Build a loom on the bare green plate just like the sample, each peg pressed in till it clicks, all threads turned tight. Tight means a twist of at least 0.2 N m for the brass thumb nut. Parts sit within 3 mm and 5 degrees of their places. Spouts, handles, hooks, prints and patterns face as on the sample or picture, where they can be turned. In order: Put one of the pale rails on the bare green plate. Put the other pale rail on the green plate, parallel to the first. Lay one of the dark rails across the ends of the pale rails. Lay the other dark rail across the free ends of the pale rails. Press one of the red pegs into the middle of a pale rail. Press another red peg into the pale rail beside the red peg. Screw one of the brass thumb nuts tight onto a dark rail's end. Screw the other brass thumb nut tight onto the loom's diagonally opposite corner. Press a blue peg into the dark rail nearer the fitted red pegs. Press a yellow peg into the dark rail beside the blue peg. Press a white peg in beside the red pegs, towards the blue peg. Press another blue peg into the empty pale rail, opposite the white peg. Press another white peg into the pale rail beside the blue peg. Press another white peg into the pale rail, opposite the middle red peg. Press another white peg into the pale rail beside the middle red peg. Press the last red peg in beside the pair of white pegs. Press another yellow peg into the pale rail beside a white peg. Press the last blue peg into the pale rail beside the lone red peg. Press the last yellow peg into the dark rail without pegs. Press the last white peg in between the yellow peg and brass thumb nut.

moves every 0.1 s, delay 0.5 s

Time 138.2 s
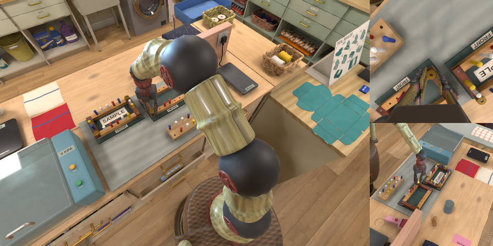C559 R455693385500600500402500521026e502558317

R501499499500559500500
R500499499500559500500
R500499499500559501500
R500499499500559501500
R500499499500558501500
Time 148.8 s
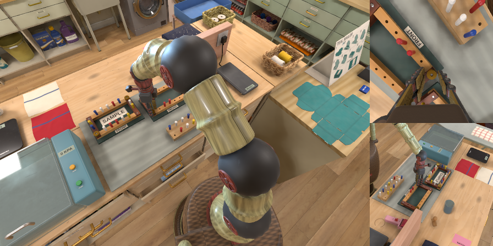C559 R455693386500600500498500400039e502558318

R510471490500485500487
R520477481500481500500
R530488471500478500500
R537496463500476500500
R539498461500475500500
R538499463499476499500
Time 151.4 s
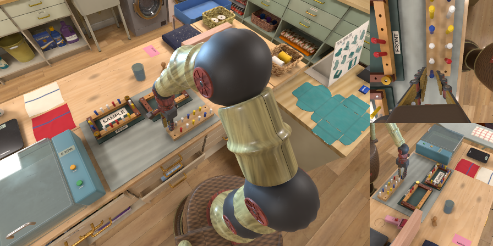C559 R480692361501600500563499422025e517544301

hold
R501492499500498500500
R501483499500494500500
R501468499500489500500
R500458500500485500500
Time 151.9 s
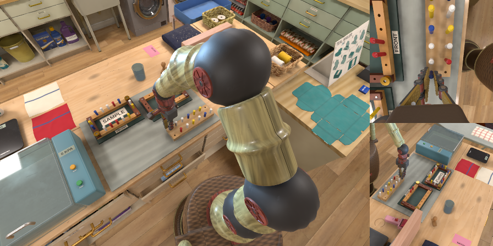C559 R480692361500600500563500422011e517545301

R493458508500484500500
R484468517500483500500
R472483530499482500500
R464494540500480500500
R460499544500479500500
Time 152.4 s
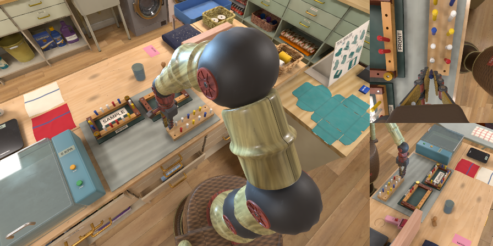C559 R480684361500600500571500429011e520540295

R460499543501478501500
R462498541501478501500
R465500538501479501500
R472511530501484501500
R482522520501489501500
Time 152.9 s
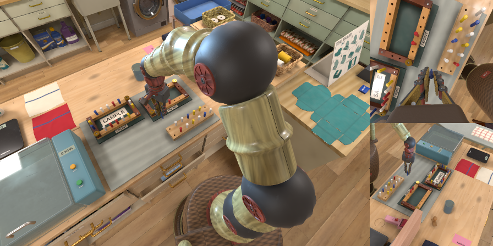C559 R467674374501600499589499455011e512544305

R493524509501494501500
R499517502
R502508499
hold
hold
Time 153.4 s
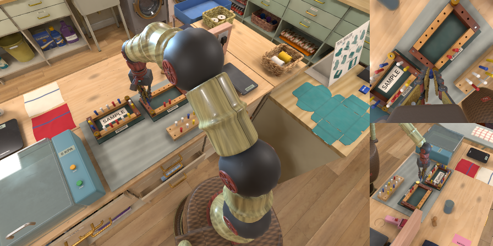C559 R450677393501600499599499487011e501556318

hold
R501504499
R501508499
R502507499
hold
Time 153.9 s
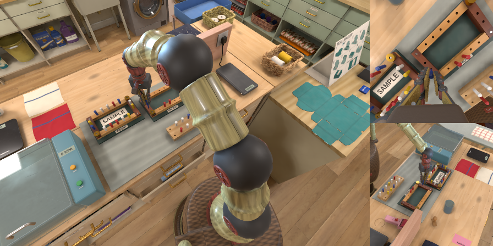C559 R449684394500600500600500491011e500559320

hold
hold
hold
R501504500
R501511499
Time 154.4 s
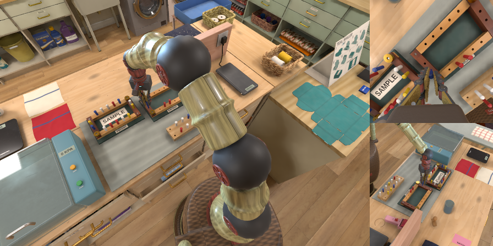C559 R449687394501600500600499491011e500560321

R501515498
R502514498
R503513497
R504515496
R503515496
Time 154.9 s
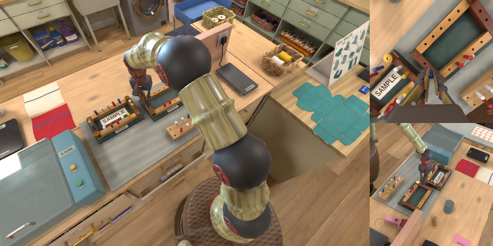C559 R449688395500600500600500491011e499561322

R503516496
hold
hold
R503511497
R502507497499500500515
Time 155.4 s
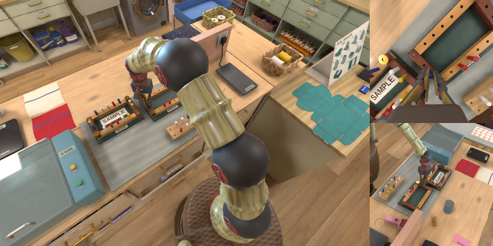C559 R448692395499600501600501491011e498563324

R502504498
R502502498
hold
hold
R502495498501500500500
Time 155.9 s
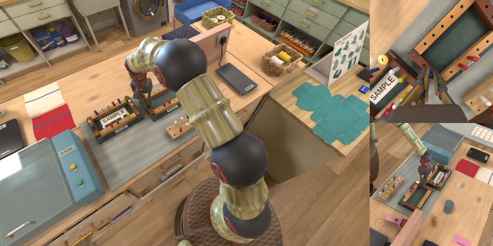C559 R448692396500600500600500491011e497563324

hold
hold
hold
hold
R501492499500499500500
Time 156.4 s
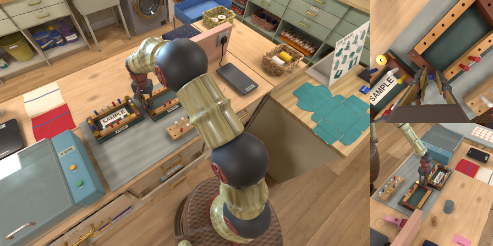C559 R449693394500600500600500491026e499563322

R502483499500497500500
R503470498500495500500
R508464497500494500500
R519468492500493501500
R534481486500492500500
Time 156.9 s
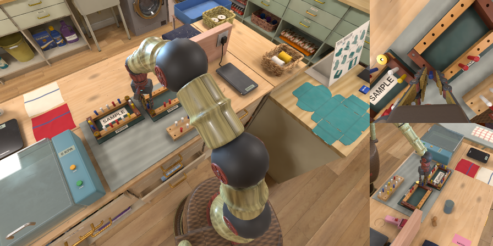C559 R449692394501600500600499491026e499562322

R546492481500490500500
R553496479500489500500
R556498477499489500500
R556498477499490499500
R556499477500490499500
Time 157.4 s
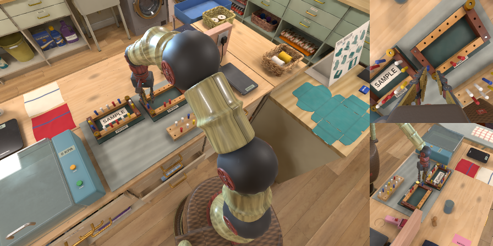C559 R456679391500600500600500502026e506553316

R556499477500489499500
R557499477500489499500
R555500478500489499500
R549505480500490499500
R541510483499492499500
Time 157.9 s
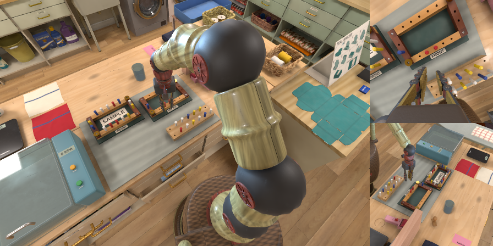C559 R482679381499600500598501521026e520544306

R525514490499495499500
R512514496
R503509499
hold
hold
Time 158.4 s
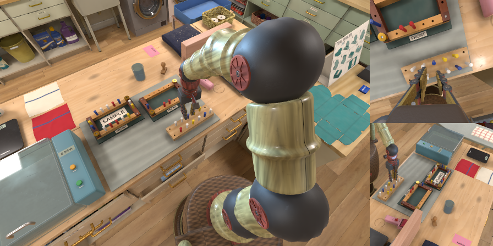C559 R507681371499600500593501538026e530539298

hold
hold
R501502500
R501507499
R501513498
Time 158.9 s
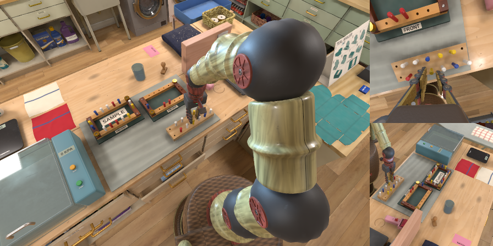C559 R510685369500600500592500540026e531540299

R502515498500500500474
R502514498
R501509499
R501503499
hold
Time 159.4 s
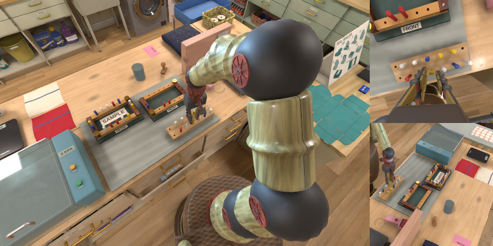C559 R510688369500600500592500540026e530542301

hold
R501499499
hold
hold
R501492499
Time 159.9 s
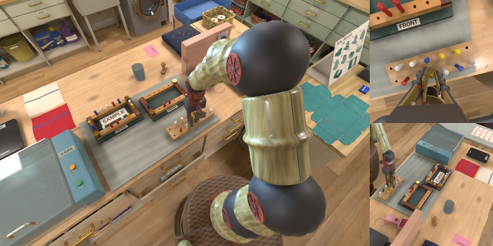C559 R510692369500600500592500540012e529543303

R501484499
R501470499501501500500
R500460500
R494457503500501500500
R486464507499502500500
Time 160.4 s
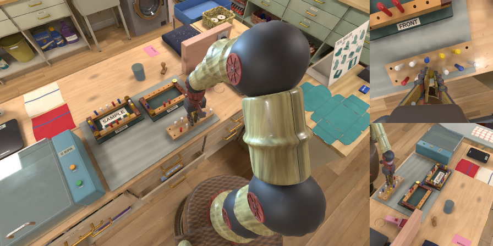C559 R510692369500600500592500540010e530543303

R472478514
R459490520499502500500
R451498523
R449498524501502501500
R449498524
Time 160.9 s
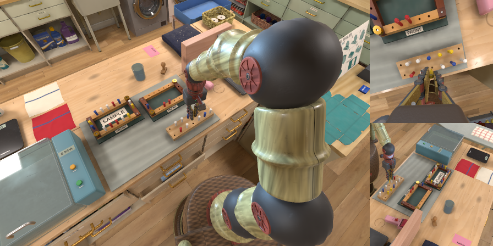C559 R507675371500600501593500538010e531537295

R450497523501502502500
R449498524
R449499524500502501500
R449499524
R450499524501502501500
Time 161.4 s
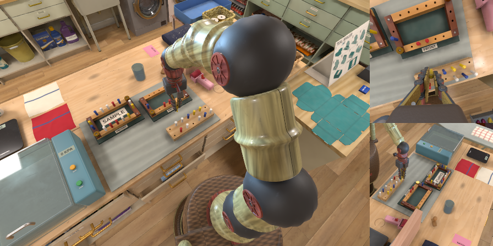C559 R484673382501600500594499535010e521542304

R452500523501502501500
R458504520
R471515514501501501500
R484525508
R495525502
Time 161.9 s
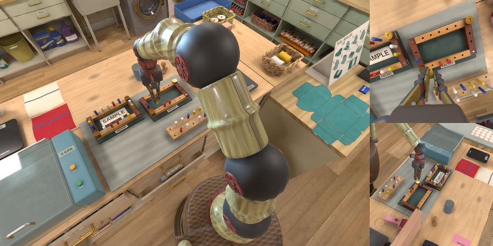C559 R458673394501600500595499532010e507552316

R500517500
R502508499
hold
hold
hold
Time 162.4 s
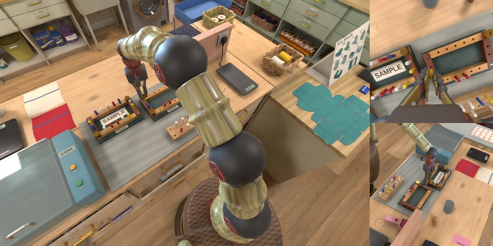C559 R444682401501600500595499531010e498562324

R501503499
R501508498
hold
hold
R502497499
R502492499
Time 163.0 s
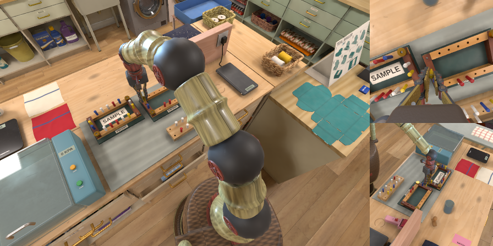C559 R444685401500600501595500531010e497564324

hold
R501497498
R501502498
R501504499
R501503499
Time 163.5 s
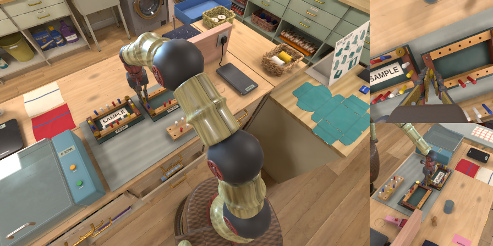C559 R444686400500600500595500531010e497564324

hold
hold
hold
hold
R501504500
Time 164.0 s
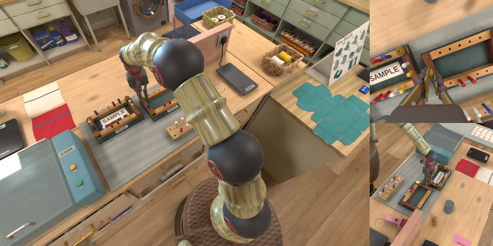C559 R444687400500600500595499531010e497564325

R501511500
R502515499
R502515498
R502513497
R503515495
R503516495499500500500
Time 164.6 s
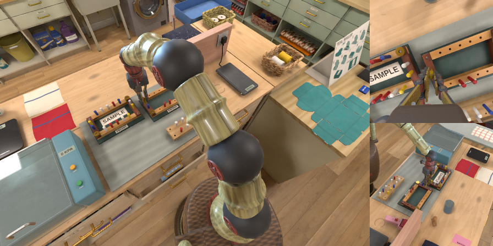C559 R444688400500600500595499531010e496566326

hold
hold
R502512496
R501508497498500499516
R501505497
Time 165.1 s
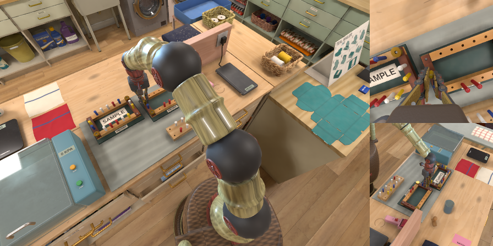C559 R443692401499600502595500531010e495567327

R501503498
R501502498
hold
hold
hold
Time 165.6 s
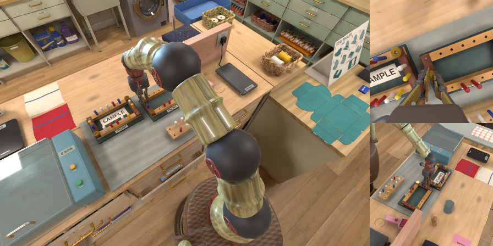C559 R443692401500600500595500530010e495568328

hold
hold
hold
R501492499500501500500
R502484499501503500500
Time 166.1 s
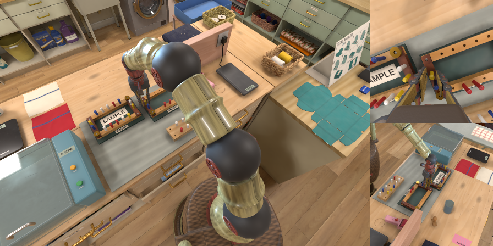C559 R444693400500600500595500530026e496567327

R503471498501505500500
R507465494500506500500
R517470486500507500500
R529483477500508500500
R540493470499509500500
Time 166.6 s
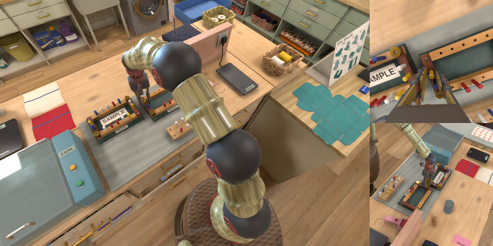C559 R444691400500600500596500529026e496566325

R545496466499509500500
R547498464499510500500
R547499463500510500500
R547499463500510500500
R547500464499510499500
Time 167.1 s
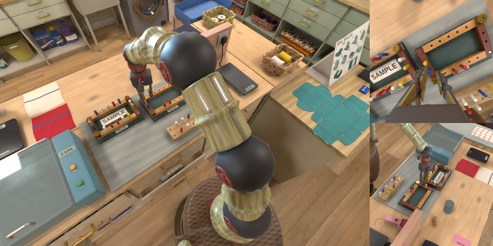C559 R454680392500600501599500516026e505554317

R543502467499509499500
R537506473499508499500
R524511482499505499500
R512512491
R504509497
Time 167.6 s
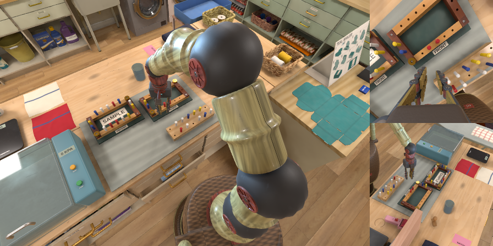C559 R477680375499600501600501499026e518543303

hold
hold
hold
hold
R501501499
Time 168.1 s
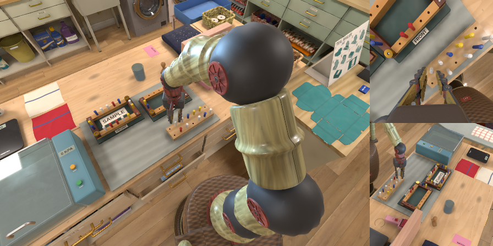C559 R488685367500600500600500491026e522542300

R501506500
R501512499
R501515499501501500474
R501513499
R502508499
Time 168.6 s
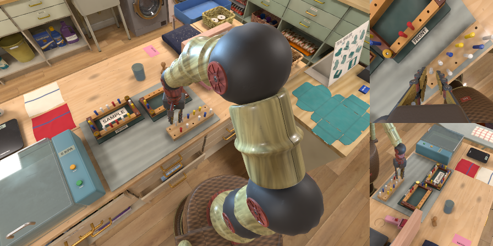C559 R488685367500600500600500491026e522542300

R502503499
hold
hold
hold
hold
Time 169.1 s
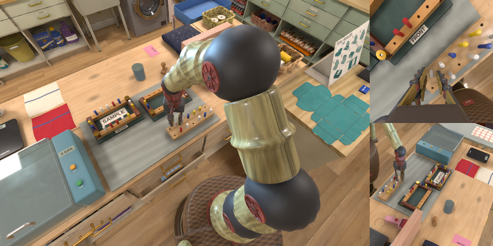C559 R488692367501600500600500490026e520545303

hold
hold
R501493499500502501500
R501486499500504501500
R501474500500509500500
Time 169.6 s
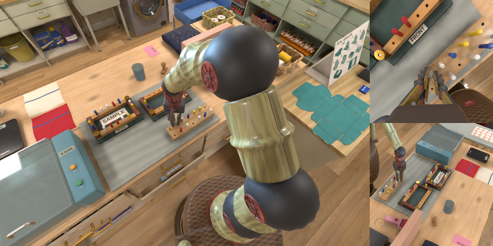C559 R488692367500600500600500490011e520545303

R501465500500513500500
R497461504500515500500
R492465509499516500500
R482476519499517500500
R474488529499518500500
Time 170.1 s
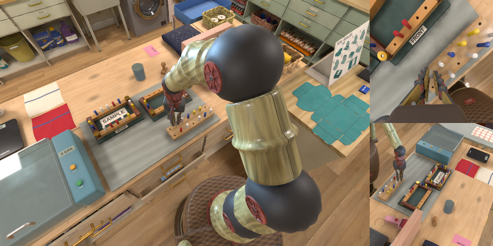C559 R488688366500600501599500484011e522543300

R468497536500519500500
R466499538500520500500
R468500535501519501500
R472503531501517501500
R480513521501513501500
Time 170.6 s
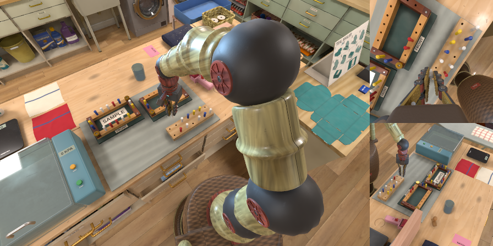C559 R481674374500600500590500457011e520541301

R489522513501509501500
R496523504
R500515501
R501506498
hold
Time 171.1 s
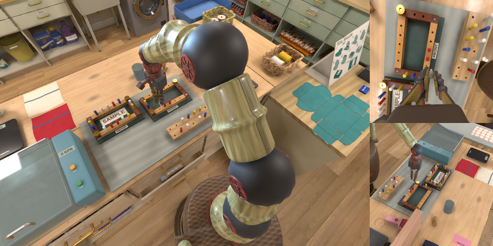C559 R466676391501600499573499431011e511550314

hold
hold
hold
R502499500
R503501500
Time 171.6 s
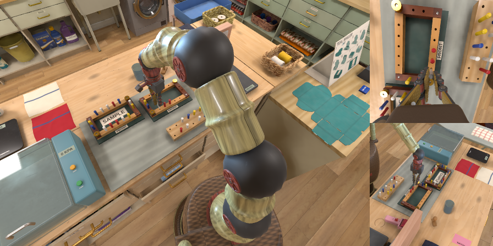C559 R464684392500600500570500429011e508553317

R503504500
R502507499
R501505499
hold
hold
hold
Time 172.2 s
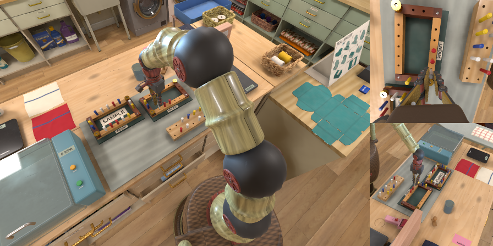C559 R465685392500600500570500429011e508554318

R501504499
R501511500
R501515499
R502514499
R503513497
R503514496
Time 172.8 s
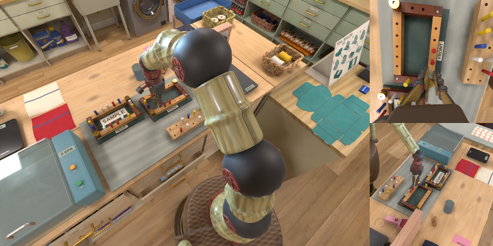C559 R465687392500600500570500429011e508555319

R503515496
hold
hold
R503511497
R502507498499500499513
